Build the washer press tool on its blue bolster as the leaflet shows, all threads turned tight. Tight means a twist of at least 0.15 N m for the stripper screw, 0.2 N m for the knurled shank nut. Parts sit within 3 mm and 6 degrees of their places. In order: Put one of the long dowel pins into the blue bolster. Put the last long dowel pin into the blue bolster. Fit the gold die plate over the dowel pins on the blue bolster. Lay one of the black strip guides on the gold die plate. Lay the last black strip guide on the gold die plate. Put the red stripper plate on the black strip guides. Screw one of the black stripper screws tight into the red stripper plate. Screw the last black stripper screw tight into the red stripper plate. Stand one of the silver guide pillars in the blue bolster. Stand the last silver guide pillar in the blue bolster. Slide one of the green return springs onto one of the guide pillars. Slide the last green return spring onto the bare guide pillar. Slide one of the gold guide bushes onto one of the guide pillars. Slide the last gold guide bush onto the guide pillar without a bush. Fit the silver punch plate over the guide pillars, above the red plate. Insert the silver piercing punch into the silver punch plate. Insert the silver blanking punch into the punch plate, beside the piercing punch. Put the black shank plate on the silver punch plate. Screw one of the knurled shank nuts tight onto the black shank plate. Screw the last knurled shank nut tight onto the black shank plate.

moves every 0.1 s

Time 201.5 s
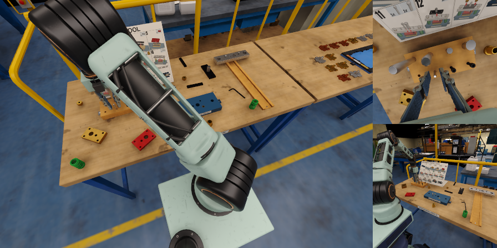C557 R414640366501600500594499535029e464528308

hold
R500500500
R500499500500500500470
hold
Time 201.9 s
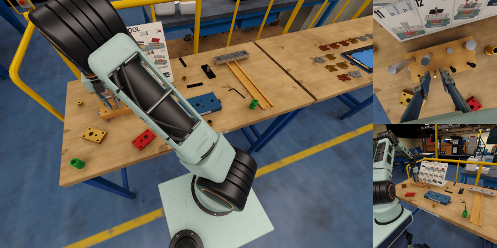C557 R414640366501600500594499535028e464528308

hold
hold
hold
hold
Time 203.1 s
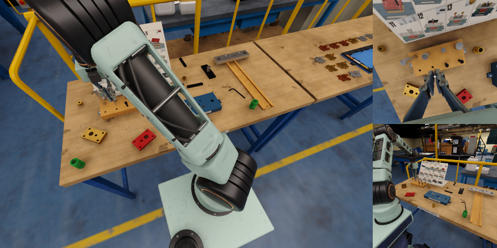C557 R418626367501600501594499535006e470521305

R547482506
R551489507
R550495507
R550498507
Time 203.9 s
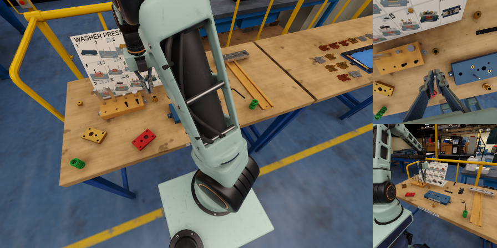C557 R461620372500600500594500535006e492507302

R552500507
R551499507
R550500506
R552501506
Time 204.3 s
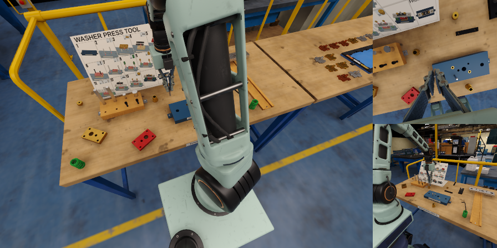C557 R484620375500600500594500535006e500505302

R552502507
R552503507
R549507506
R546512506
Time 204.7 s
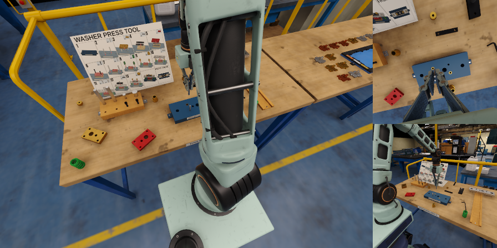C557 R505622378500600500594500535006e506504304

R537518505
R527522504
R514521502
R505517501
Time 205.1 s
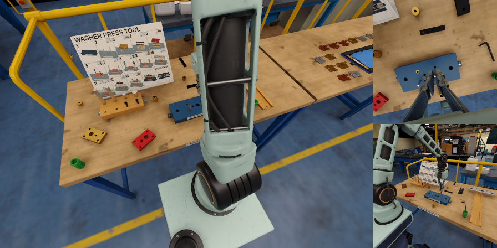C557 R518631379500600499594500535006e508507311

R501510500
R500504500
hold
R500501500
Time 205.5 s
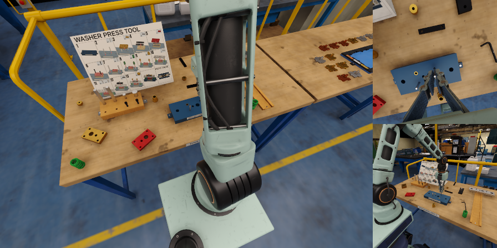C557 R518634379501600500594500535006e508508312

hold
hold
hold
R499500500
R499501500
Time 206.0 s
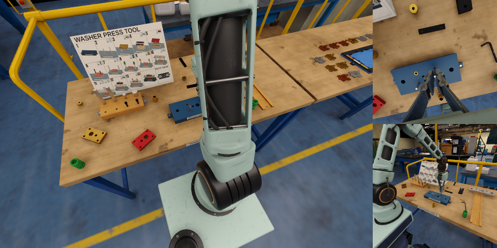C557 R518634379500600500594500535006e508508312

R499502500
R499503500
R500503500
R500502500
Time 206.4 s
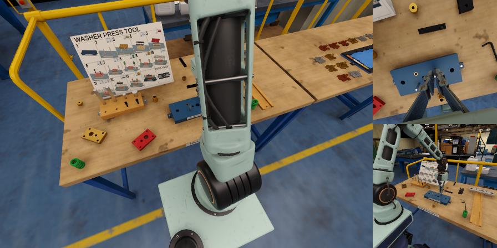C557 R518635379501600500594500535006e508508313

R500502500
R500503500
R500504500
R500504500
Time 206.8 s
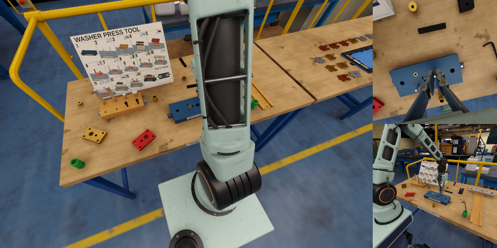C557 R518636380500600500594500535006e508509314

R500505500
R500507500
R500508500
R500508500
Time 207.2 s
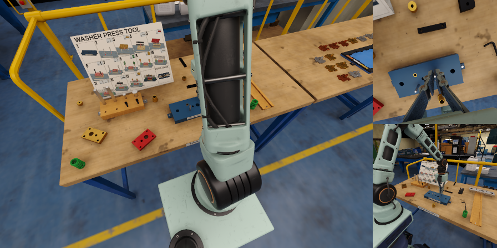C557 R518637380500600500594500535006e507509315

R500510500
R500512500e495505505
R499512500
R499512500
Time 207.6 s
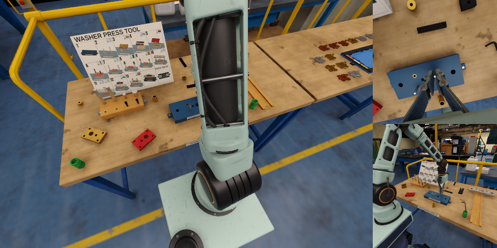C557 R518639380501600500594500535006e506510316

R500511500
R500512500
hold
hold
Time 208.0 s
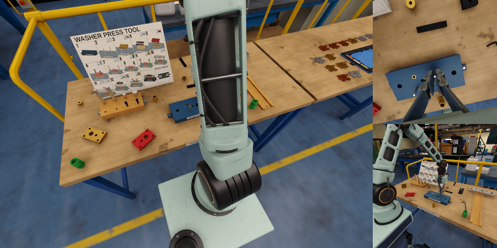C557 R518640380500600500594500535006e506510317

R500501500
hold
hold
hold
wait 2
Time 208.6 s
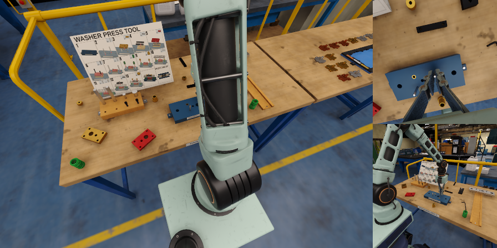C557 R518640380500600500594500535006e506510316

R500501500500500500514
hold
hold
hold
